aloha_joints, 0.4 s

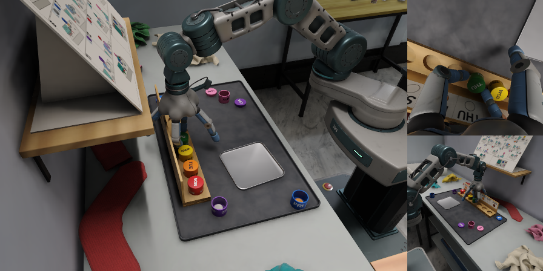R joints 58 -63 44 68 -1 67 -61, 634 -99 57, 0 0 -100, 41 91 0, 43, tips 0 -30 156, 99 0 155, 0 32 157, -99 0 155. Torso joints 524. Base. Camera 746 526 650, -20 -70 -69, -96 28 -1
[1.011, -1.093, 0.777, 1.194, -0.009, 1.169, -1.062, 0.27, 0.000, -0.030, 0.156, 0.099, 0.000, 0.155, 0.000, 0.032, 0.157, -0.099, 0.000, 0.155, 0.524, 0.000, 0.000, 0.000]

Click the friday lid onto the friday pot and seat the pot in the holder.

[0.982, -1.054, 0.706, 1.147, -0.012, 1.285, -0.965, 0.29, 0.000, -0.033, 0.157, 0.118, 0.000, 0.143, 0.000, 0.034, 0.157, -0.116, 0.000, 0.145, 0.524, 0.000, 0.000, 0.000]
